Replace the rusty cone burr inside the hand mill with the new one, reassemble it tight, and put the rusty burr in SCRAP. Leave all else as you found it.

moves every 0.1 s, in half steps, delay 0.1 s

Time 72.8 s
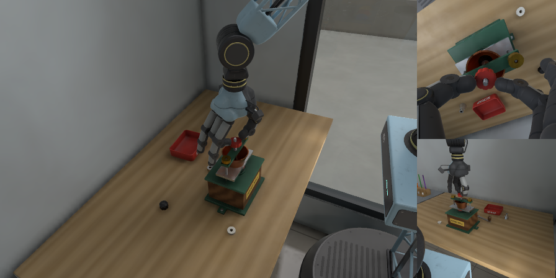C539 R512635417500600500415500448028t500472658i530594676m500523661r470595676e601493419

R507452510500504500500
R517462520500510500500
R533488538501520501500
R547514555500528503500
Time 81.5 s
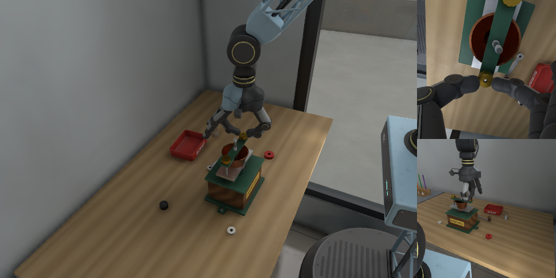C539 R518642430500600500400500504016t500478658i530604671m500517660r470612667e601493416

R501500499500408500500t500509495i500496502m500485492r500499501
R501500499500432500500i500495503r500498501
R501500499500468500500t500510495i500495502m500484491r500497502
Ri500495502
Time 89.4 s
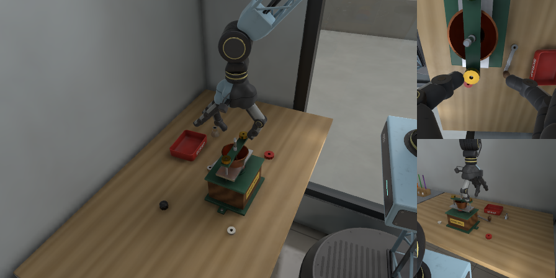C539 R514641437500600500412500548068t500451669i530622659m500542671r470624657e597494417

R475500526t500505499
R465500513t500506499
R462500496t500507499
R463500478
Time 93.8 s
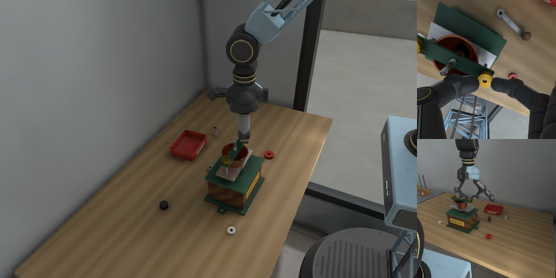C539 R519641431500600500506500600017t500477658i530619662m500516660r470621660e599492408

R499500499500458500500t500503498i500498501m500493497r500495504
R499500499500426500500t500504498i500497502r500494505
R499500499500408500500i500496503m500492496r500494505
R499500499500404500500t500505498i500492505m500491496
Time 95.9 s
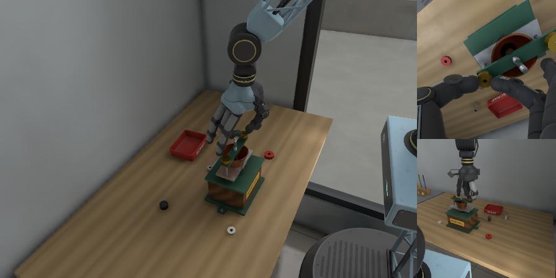C539 R518640430500600500411500454016t500477658i530595676m500516660r470596676e602492418

R500480500m500491496r500499500
R499476501
R489482503500504500500
R475496506500510500500
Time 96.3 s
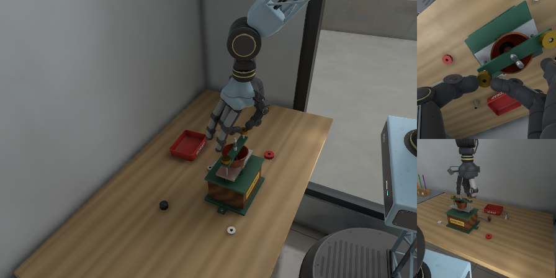C539 R518636430500600500411500455016t500476659i530595676m500516660r470595676e605491417

R449522509499520501500
R428548511500530503500
R414564514500534503500
R408570514500536503500
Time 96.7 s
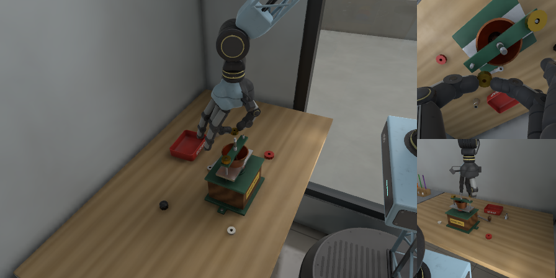C539 R507642432499600500405499469016t500476659i530595676m500516660r470595676e591497421

R407570515500538506500e404554524
R407572515500538506500
R408574514500536506500
R412578512500534506500
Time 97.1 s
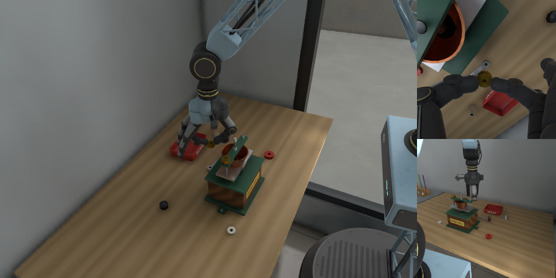C539 R489656435497600500400497494016t500476659i530595676m500516660r470595676e571509425

R425588511500530506500
R444598509500524506500
R465598507500514503500
R483590503500506503500
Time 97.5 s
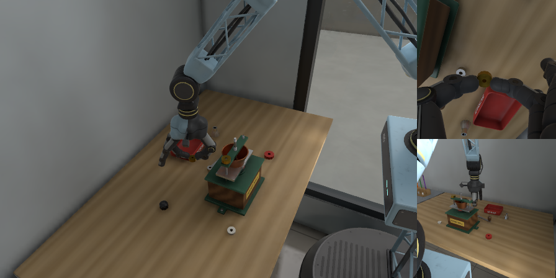C539 R475674437496600501401496513016t500476659i530595676m500516660r470595676e555523426

R496564501
R500538500
R500514500
hold
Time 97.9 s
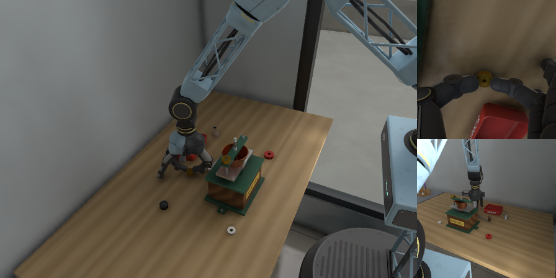C539 R473686437495600501401495515016t500476658i530595676m500516660r470595676e551528427

hold
Rt500502499m500496498
Rt500500501m500499500
Rt500499500m500501500
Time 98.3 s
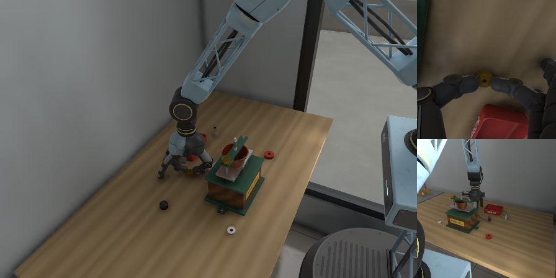C539 R473686437495600501401495515016t500476658i530595676m500516660r470595676e551528427

hold
Rt500498500m500501500
R501502501t500498500m500502500
Rt500494500i500502499m500506500r500502499
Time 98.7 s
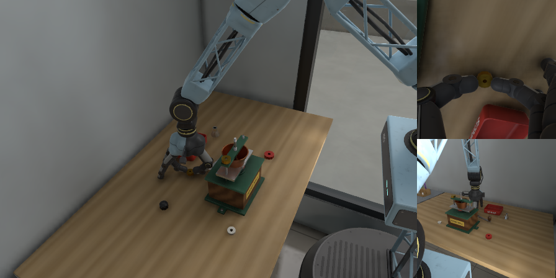C539 R473686437494600501401494515019t500475658i530595676m500517660r470595676e551528427

R500496500t500496500i500511495m500507500r500514492
R500476500500502500500t500498500i500522487r500515492
R501450499t500502500r500521487
R506420494500506500500i500513490r500518488
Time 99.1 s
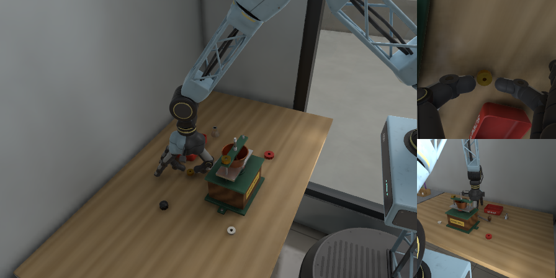C539 R473682437494600501401494515029t500472658i530613667m500524660r470611668e553526426

R510402490499512499500i500511491
R517396483499520499500r500507494
R522400477499528499500i500506495
R528412471499532499500
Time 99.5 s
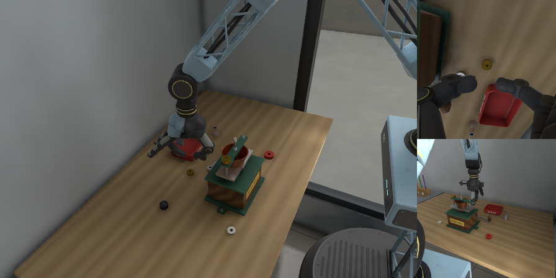C539 R476662434494600501404494528027t500474658i530623658m500524660r470623658e564514421

R532426467497536497500m500499500
R534442469497538497500
R531452466497538497500
R532460467497536497500
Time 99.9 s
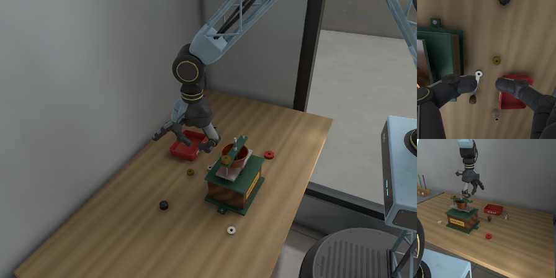C539 R483649428495600501415496552026t500474658i530624657m500523660r470624657e574506413

R531464469497536497500
R531470469499538496500
R531474466499538496500
R532478467500538497500
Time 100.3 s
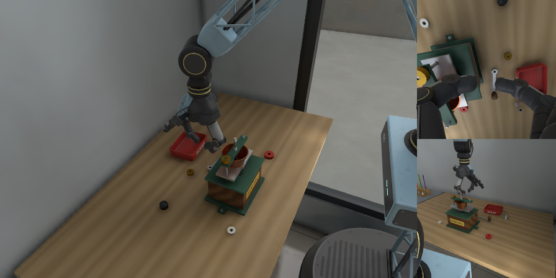C539 R489643421497600500431498572026t500474658i530624657m500523660r470624657e580501407

R532478470499536499500
R532482470499536499500
R532484467499536499500
R531486466500538497500
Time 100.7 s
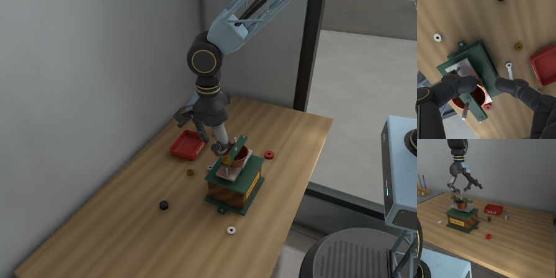C539 R496639415498600500452499588026t500474658i530624657m500523660r470624657e586497402

R532486467500538497500
R531488469497538497500
R531492469499536499500
R528504471499532499500
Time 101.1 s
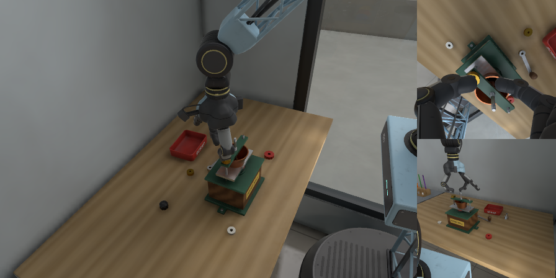C539 R502636408499600500477500597026t500474658i530624657m500523660r470624657e592495398

R522520477500526497500
R513530487
R504528496
R501518499500500500500
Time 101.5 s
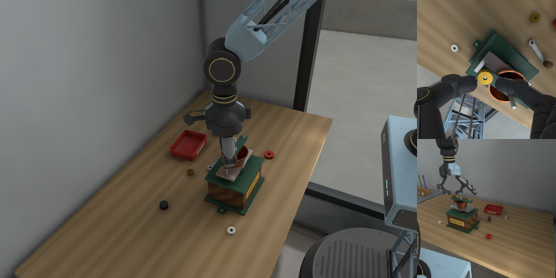C539 R505641405500600500489500599026t500474658i530624657m500523660r470624657e591495396

hold
R500500500
hold
hold
Rt500504500m500496500
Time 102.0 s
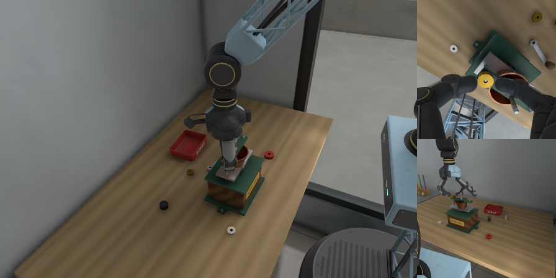C539 R505642405500600500489500599026t500474658i530624657m500523660r470624657e590495396

R500500500500498500500t500505500m500495500
Rm500495500
R500500500500498500500t500504500m500495500
R501500501500498500500t500499499m500499499
Rt500502498i500497502m500495497r500498502
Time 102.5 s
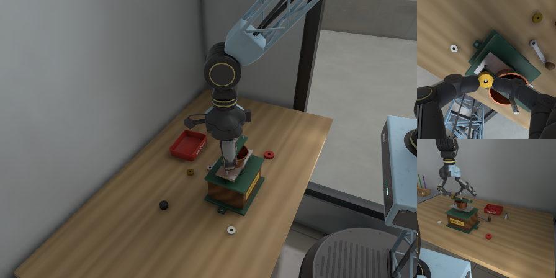C539 R505642405500600500488500599018t500477659i530624657m500519661r470624657e590495396

R501500501500498500500i500494505r500495505
R500500500500492500500t500504498i500494505m500495498r500493506
R500500500500462500500i500495504m500494498
R500500500500428500500i500494505
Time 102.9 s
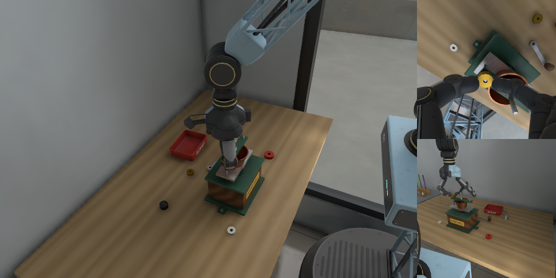C539 R505642405500600500483500599018t500477658i530619662m500518660r470619662e590495397

R500500500500408500500t500505498i500493505m500492497r500496503
R499500499500402500500i500493505r500495504
R499500499500402500500t500506497i500494504m500491496r500494504
R499500499500402500500i500495503m500490495
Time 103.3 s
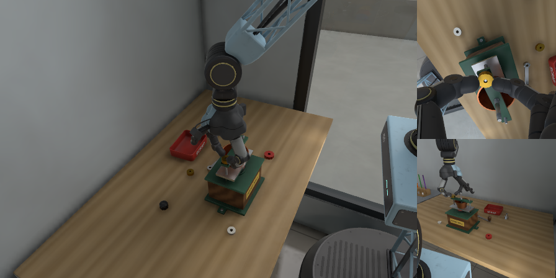C539 R505642405500600500428500569018t500477658i530611667m500518660r470614666e590495402

R499500499500402500500t500507497i500495503m500489495r500497502
R501500499500402500500i500495503m500488494r500495503
R501500499500402500500t500508496i500495503r500494504
R501502499499402499500i500495503m500487494
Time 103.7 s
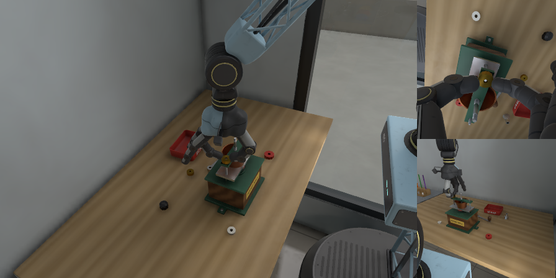C539 R505642405500600500400500508018t500477658i530606671m500518660r470609669e591495406

R501502499499402499500t500509496i500496502m500486493r500495503
R501502499500412500500t500509495i500496502m500485492r500496502
R501502499500444500500t500510495i500496502m500484492r500496502
Ri500496502r500496502
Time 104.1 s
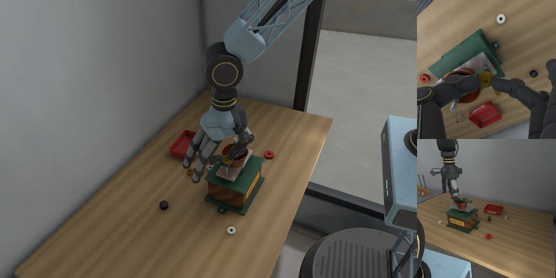C539 R505642405500600500415500447018t500477658i530601673m500518660r470603673e591496411

Ri500496502r500495502
hold
Ri500497501r500496502
Rt500505498i500499500m500492497r500500501
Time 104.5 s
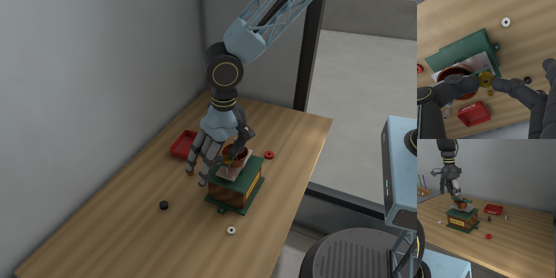C539 R505642405500600500418500443018t500477658i530596676m500518660r470597675e591496411

R501502499500500500500t500499500i500502499m500499500r500503499
Rm500501500
R501502499500502500500t500499500
R501502501500528500500t500498500m500502500
R501500501500564500500t500497500m500503500
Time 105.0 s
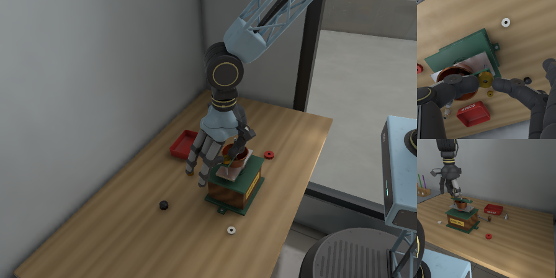C539 R505642404500600500417500444019t500477658i530598675m500519660r470600674e591496411

R500500500500590500500t500494500i500503498m500507500r500503498
R499500499500596500500t500492500i500514492m500510500r500513492
R500500500500596500500t500491500i500516490m500511500r500516490
R500498500500596500500t500490503i500515490m500511502r500516489
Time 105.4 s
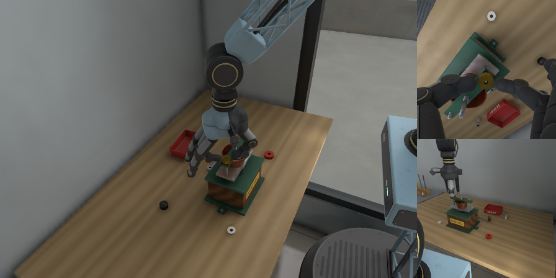C539 R505642404500600500400500501033t500470658i530606670m500527660r470607670e590496406

R500498500500586500500t500489508i500512492m500511507r500513490
R499498501500554500500t500490510i500508494m500510510r500509493
Rt500494507i500507495
R501496501t500498503i500505496r500502498
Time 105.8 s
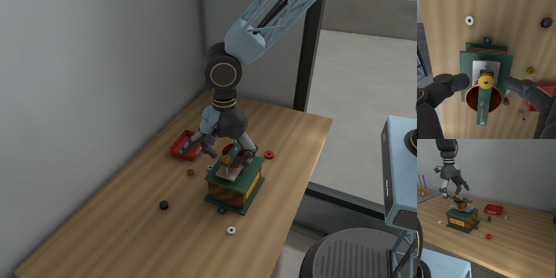C539 R504642405500600500413500549061t500458667i530621660m500541670r470624658e590495403

R501496501r500501499
hold
R500498503r500503497
hold
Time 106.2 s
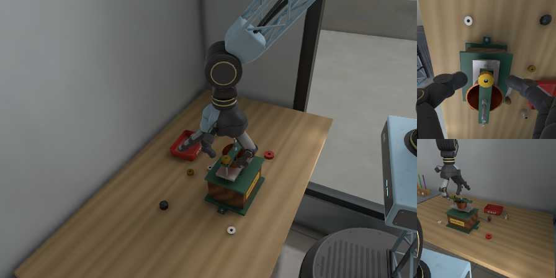C539 R505642405500600500412500548062t500457669i530625657m500542671r470623659e591495403

Rt500499500
hold
Rr500504496
hold
R493500516
R481500540
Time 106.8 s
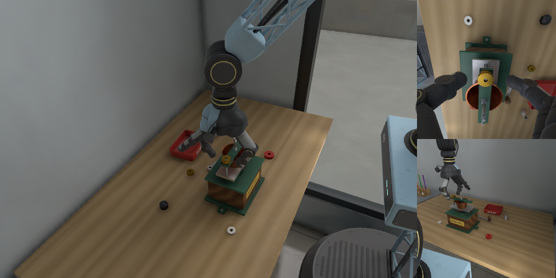C539 R504641406500600500412500548062t500456669i530625657m500542671r470622659e591495403

R471500553
R467500546
R465500527
R461498515
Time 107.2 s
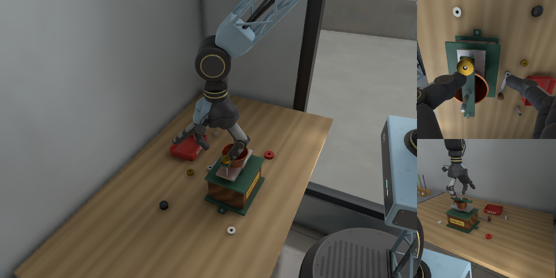C539 R498641414500600500412501548065t500454669i530625657m500542671r470622659e586498407

R460500498
R464500479t500503500
R473500465
R484502454
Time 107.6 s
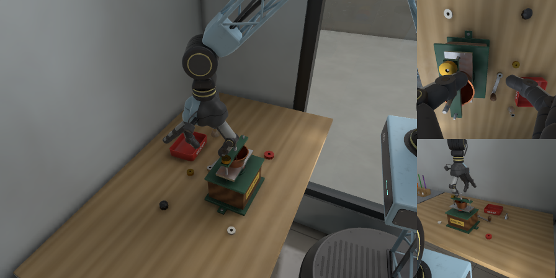C539 R491641413500600500412501547059t500460668i530625657m500542671r470622659e582500406

R501502456
R515502459t500494501
R529502470t500493501
R541502481t500491502
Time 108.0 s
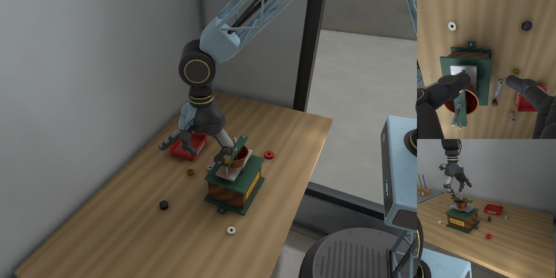C539 R492641405500600500412500548056t500462667i530625657m500542671r470622659e583499403

R542502502t500490502
R540502519t500490502
R527502532
R516500538
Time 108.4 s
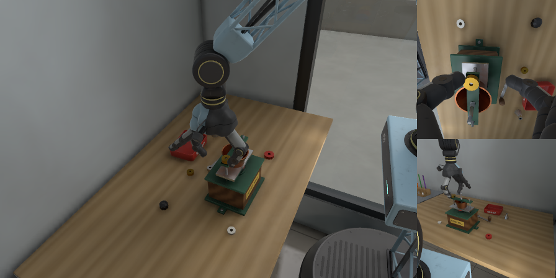C539 R500641408500600500412500548067t500451669i530625657m500542671r470622659e587497404

R500498537t500501500
R489500534t500504499
R475500526t500506499
R465500516t500507499
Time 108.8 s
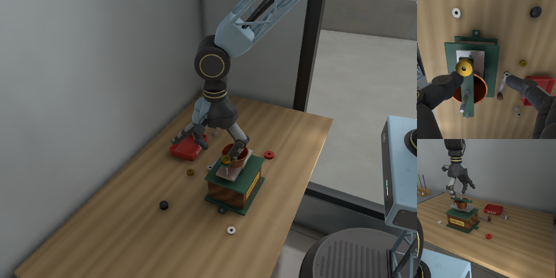C539 R497641415500600500412500548068t500451669i530625657m500542671r470622659e586498407

R462500496t500508499
R463500478t500508498
R471500464t500505499
R485500455
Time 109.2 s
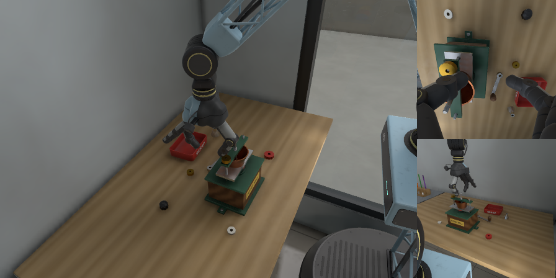C539 R491641413500600500412500547058t500461667i530625657m500542671r470622659e582500406

R502502458t500498501
R515502462t500495501
R529502470t500493502
R539502483t500491503
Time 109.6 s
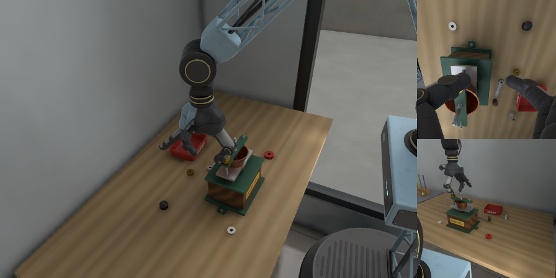C539 R492641405500600500412500548056t500463666i530625657m500542671r470622659e583499403

R542502502t500490503
R538502521t500490503
R529502534
R516500538
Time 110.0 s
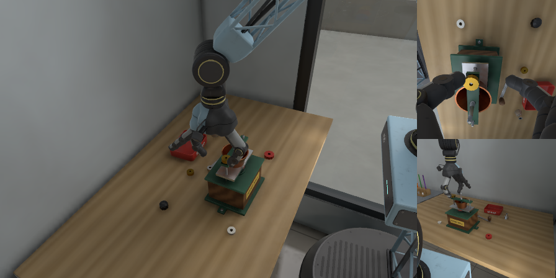C539 R500641407500600500412500548067t500451670i530625657m500542671r470622659e588497404

R502500538t500501499
R488500535t500503499
R473500527t500505498
R463500515t500506498
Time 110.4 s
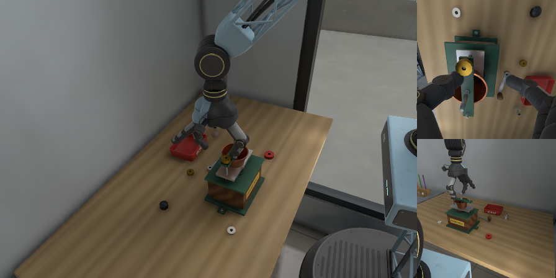C539 R498641415500600500412500548067t500451670i530625657m500542671r470622659e586498406

R462500493t500506498
R464500476t500506499
R473500462t500504500
R487500456
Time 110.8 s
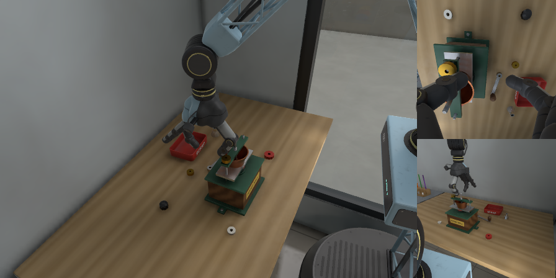C539 R491640412500600500412500547057t500461667i530625657m500542671r470622659e582500406

R504502459
R517502460t500496501
R529502467t500494502
R539502483t500491502
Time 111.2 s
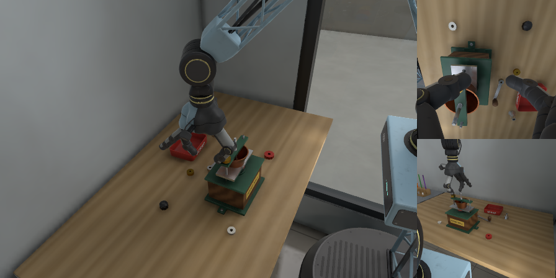C539 R493640405500600500412500548055t500463666i530625657m500542671r470622659e583499403

R544502504t500490503
R538502521t500490503
R529502534t500493502
R515502539
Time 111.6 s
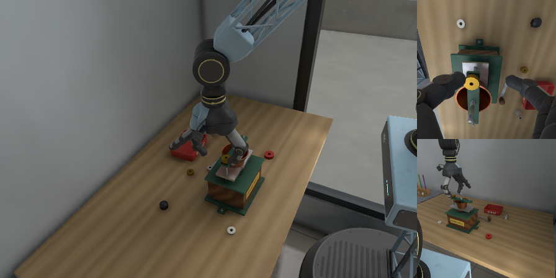C539 R500641408500600500412500548067t500452670i530625657m500542671r470622659e588497404

R502500538
R486500534t500502499
R473500524t500504498
R465500513t500506498
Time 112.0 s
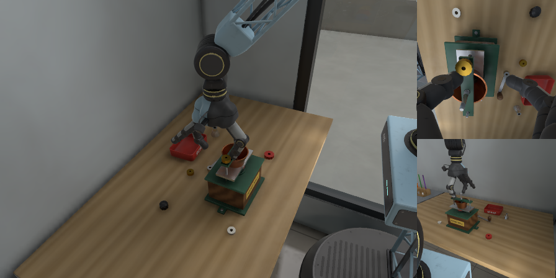C539 R498641415500600500412500548069t500450670i530625657m500542671r470622659e586498406

R463500495t500507498
R463500478t500508498
R471500461t500506499
R487500453t500502500
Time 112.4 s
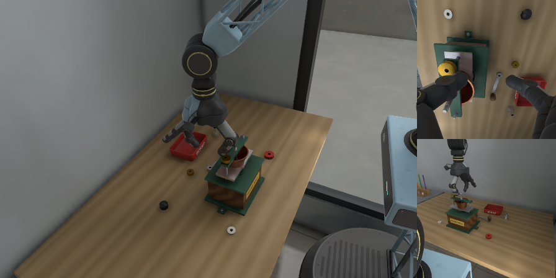C539 R491640412500600500412500547058t500460667i530625657m500542671r470622659e582500406

R495494465t500499501
R494484480t500496502
R497482483t500495502
R512490479
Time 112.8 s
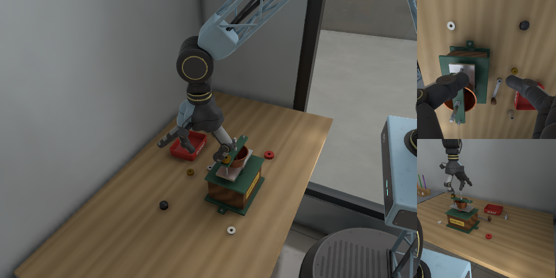C539 R490638407500600500412500548061t500458668i530625657m500542671r470622659e582499404

R528498474
R537500480
R551506494
R569516506
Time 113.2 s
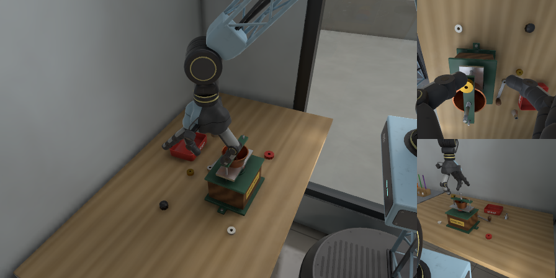C539 R497638404500600500412500548062t500457669i530625657m500542671r470622659e587497402

R561518509
R533510507
hold
hold
